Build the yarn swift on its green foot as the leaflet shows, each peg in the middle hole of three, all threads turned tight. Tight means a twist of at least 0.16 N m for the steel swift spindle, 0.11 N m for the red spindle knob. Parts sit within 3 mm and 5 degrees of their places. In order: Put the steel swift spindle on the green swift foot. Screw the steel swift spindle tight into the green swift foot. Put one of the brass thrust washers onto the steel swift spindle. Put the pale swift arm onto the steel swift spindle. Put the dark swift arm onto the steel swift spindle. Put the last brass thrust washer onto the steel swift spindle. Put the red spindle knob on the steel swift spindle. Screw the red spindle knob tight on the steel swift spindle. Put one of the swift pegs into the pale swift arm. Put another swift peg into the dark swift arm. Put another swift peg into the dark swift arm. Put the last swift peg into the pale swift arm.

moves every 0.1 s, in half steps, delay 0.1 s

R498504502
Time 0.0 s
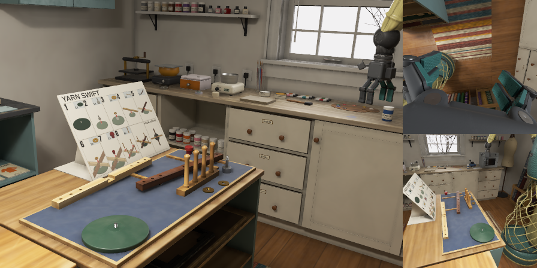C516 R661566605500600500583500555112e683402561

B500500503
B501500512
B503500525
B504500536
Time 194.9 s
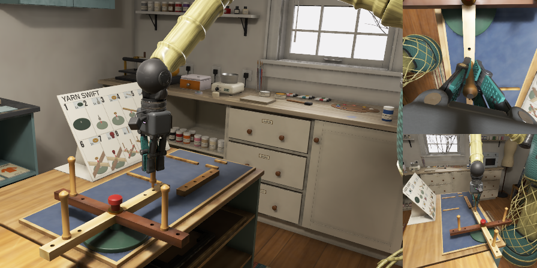C516 R470591491500600499434500576008e539456554

R492506498
hold
hold
hold
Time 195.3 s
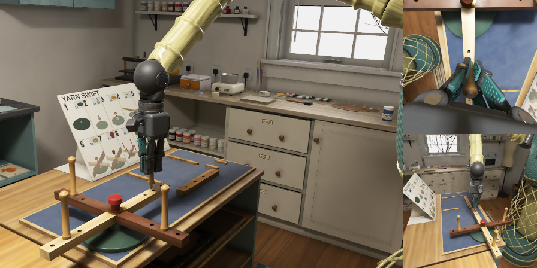C516 R468592489500600500434500575008e538457553

hold
hold
hold
R502504504
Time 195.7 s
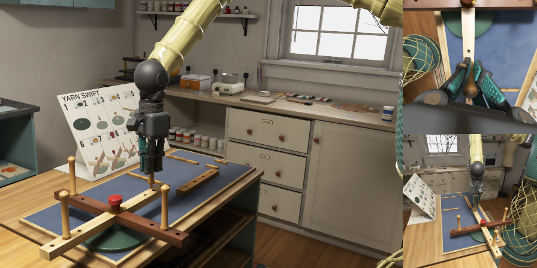C516 R468592490500600500434500575008e539456554

R502504502
R502502504
R504502506
R506502508
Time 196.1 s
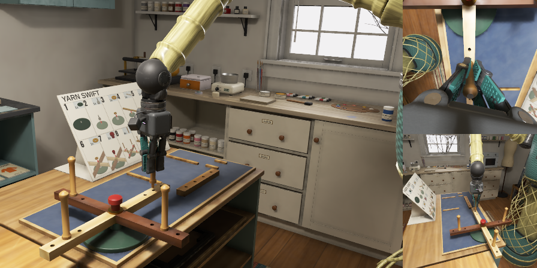C516 R470591490500600500434500575008e539456554

R505500510
R505498510
hold
hold
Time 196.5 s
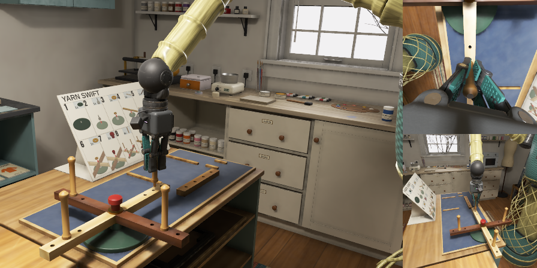C516 R471591492500600500434500575008e540455556

hold
hold
hold
hold
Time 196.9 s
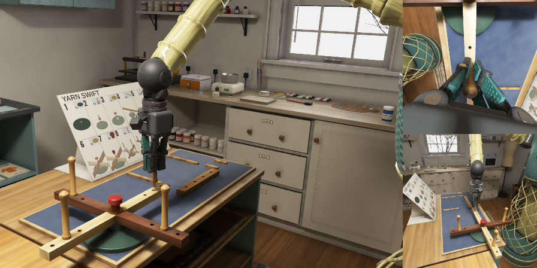C516 R470591491500600500434500575008e540455556

hold
hold
hold
hold
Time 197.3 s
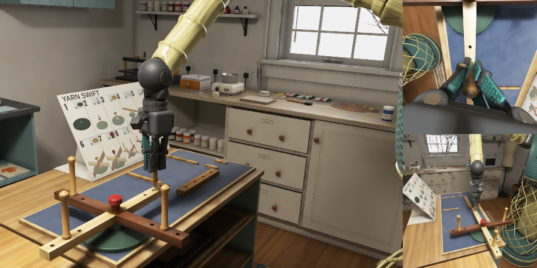C516 R471591491500600500434500575008e540455556

hold
hold
hold
hold
R496504500
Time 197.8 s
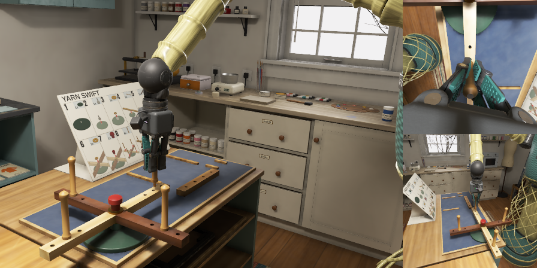C516 R471591491500600500434500575008e540455556

R496504498
hold
hold
hold
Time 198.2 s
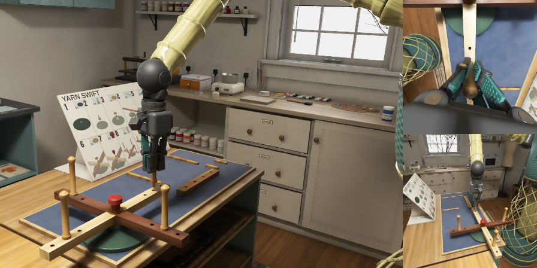C516 R470591491500600500434500575008e540455555

hold
R498506502
R498508502
R500510502
R500512502
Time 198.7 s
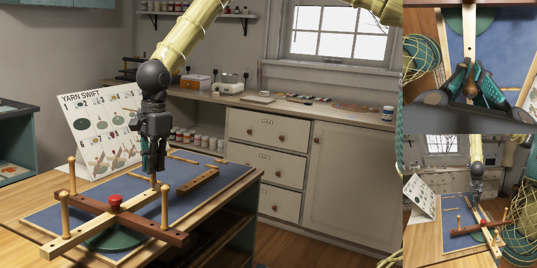C516 R470592491500600500434500575008e539455555

R500512502
R502512502
R502512504
R500512504
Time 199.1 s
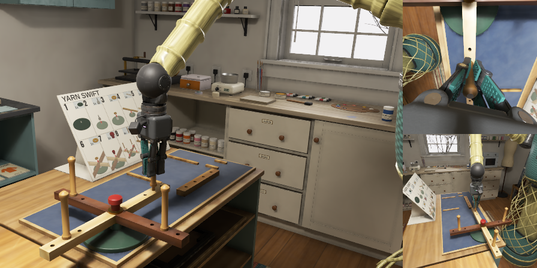C516 R470594491500600500434500575008e539456554

R500510502
R500510502
R500510502
R500510502
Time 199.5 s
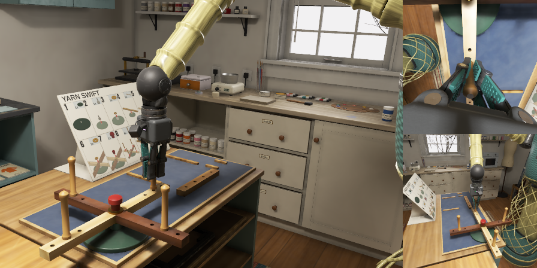C516 R470596491500600500434500575008e538457554

R500510502
hold
R500504504
hold
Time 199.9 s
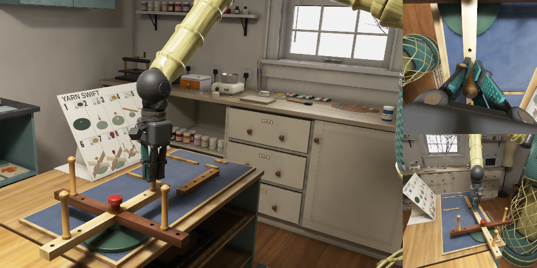C516 R470597491500600500434500575008e537458553

hold
R500502502500500500521
hold
hold
hold
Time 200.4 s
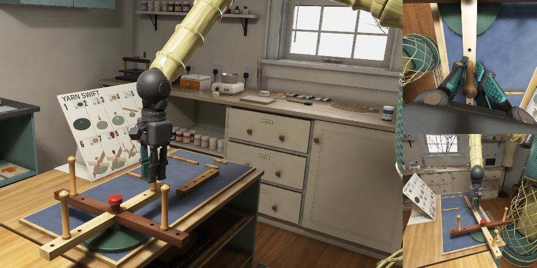C516 R470597491500600500434500575028e537458553

hold
hold
R500486502e491492479
R500464502e499478484
R500434504e509458486
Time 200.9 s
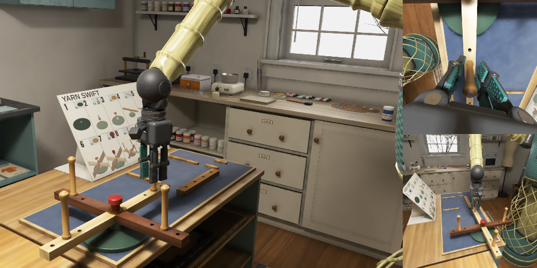C516 R470597491500600500434500575029e538458554

R504408504500500500540e517442489
R519396511500500500540e530430498
R543400522500500500540e542428508
R566418538500500498540
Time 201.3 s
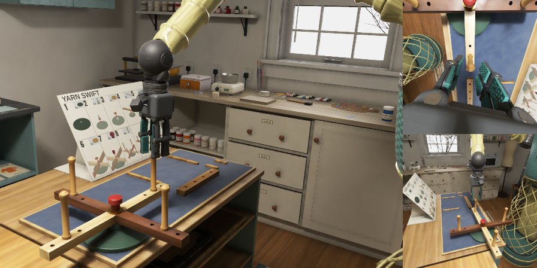C516 R471580491500600500434500575037e546446558

R584438547500500498520
R589462549
R584478547e547464521
R564496538e527482512
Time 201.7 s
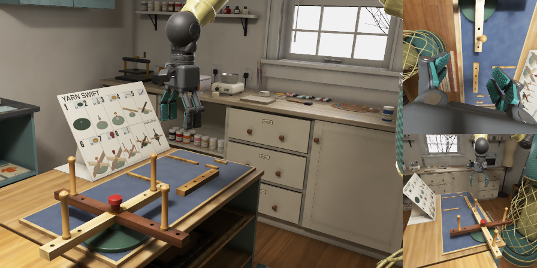C516 R486563498499600500434499575090e562433569

R543508524
R519512513
R498512502
R488510493
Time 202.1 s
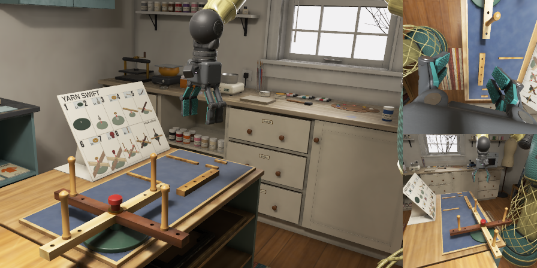C516 R501561506499600500434499575090e569431574

hold
hold
hold
hold
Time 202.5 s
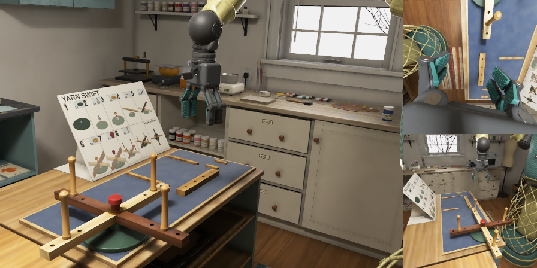C516 R499562505500600500434500575090e565432571

hold
R509500515
R511498519
R513498519
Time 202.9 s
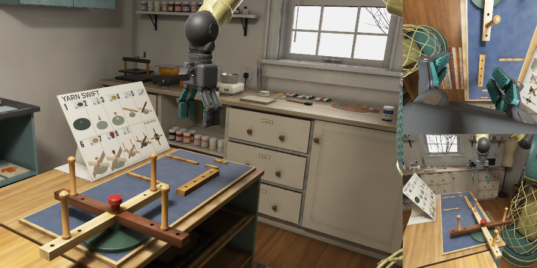C516 R498562504500600501434500575090e568431573

hold
hold
hold
hold
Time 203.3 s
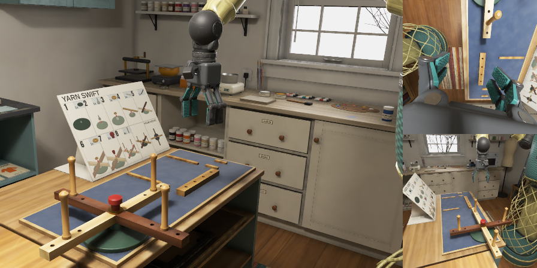C516 R500562506500600500434500575090e571431575

hold
hold
hold
hold
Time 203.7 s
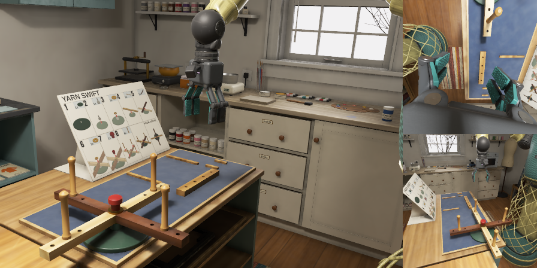C516 R502561507499600500434500575090e568431573

hold
hold
hold
hold
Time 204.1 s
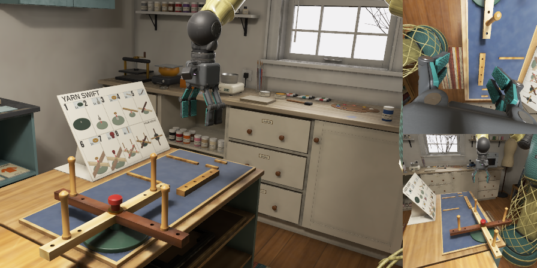C516 R499562505500600501434500575090e566432571

hold
hold
hold
hold
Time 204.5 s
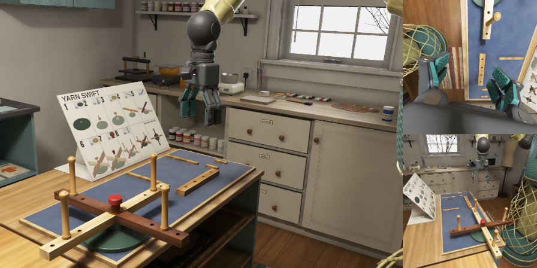C516 R499562505500600501434500575090e569431573

hold
hold
hold
hold
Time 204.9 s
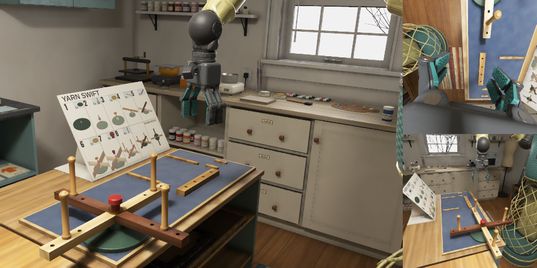C516 R500562506500600500434500575090e570431575

hold
hold
hold
hold
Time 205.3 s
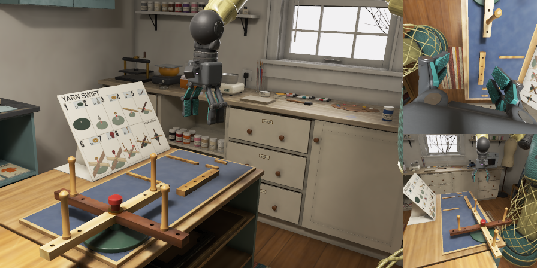C516 R501561507500600500434500575090e569431574

hold
hold
hold
hold
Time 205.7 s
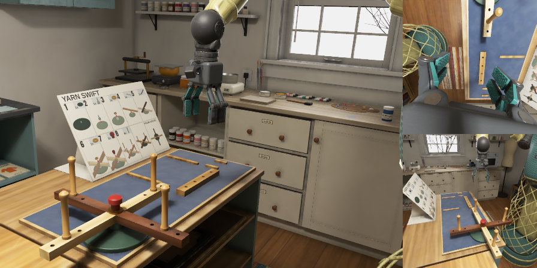C516 R501561507500600500434500575090e567431572

done
